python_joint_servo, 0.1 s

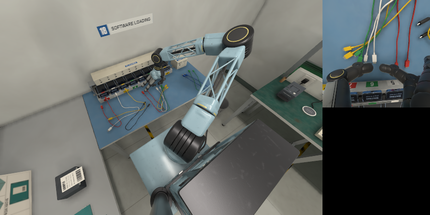R joints 73 65 71 114 -68 60 -54, 611 -218 864, 1 8 -100, 10 99 8, 14, tips 0 -20 158, 30 124 157, 0 18 160, -30 124 158. Torso joints 493. Base. Camera -3 164 1630, 44 -31 -85, -57 -82 0
arm.servo_j([1.281, 1.126, 1.232, 1.988, -1.193, 1.051, -0.943])
arm.gripper.move(0.014)
arm.move_thumb(0.000, -0.020, 0.158)
arm.move_index(0.030, 0.124, 0.157)
arm.move_middle(0.000, 0.018, 0.160)
arm.move_ring(-0.030, 0.124, 0.158)
torso.move(0.493)
base.move(0.000, 0.000, 0.000)

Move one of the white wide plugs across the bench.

arm.servo_j([1.283, 1.130, 1.224, 1.996, -1.202, 1.044, -0.946])
arm.gripper.move(0.015)
arm.move_index(0.030, 0.124, 0.158)
arm.move_ring(-0.030, 0.125, 0.157)
